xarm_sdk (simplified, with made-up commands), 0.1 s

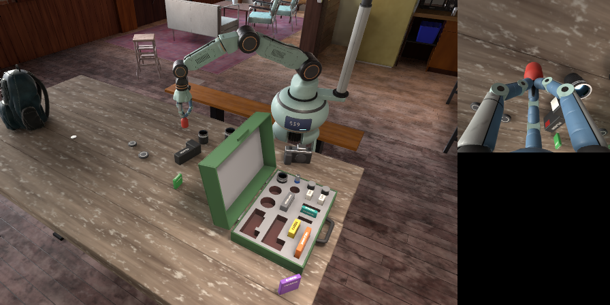R 252 -603 119, 0 -1 -100, 52 85 -1, 3, tips 0 -10 146, 8 5 146, -8 5 147. Base. Camera 1558 -65 921, -78 -17 -60, -23 97 1
arm.set_servo_cartesian([252.0, -602.5, 119.2, -179.6, 0.2, 148.7])
arm.set_gripper_position(19)
arm.move_thumb(0.0, -9.8, 146.5)
arm.move_index(7.9, 4.8, 146.5)
arm.move_middle(-8.4, 4.7, 146.7)
base.move(0.0, 0.0, 0.0)

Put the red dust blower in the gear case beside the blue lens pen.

arm.set_servo_cartesian([262.7, -564.4, 148.2, -179.6, 0.2, 149.7])
arm.set_gripper_position(0)
arm.move_thumb(0.0, -0.3, 141.4)
arm.move_index(-4.1, -2.2, 139.5)
arm.move_middle(5.1, -2.8, 138.3)
base.move(0.1, 0.2, 0.0)
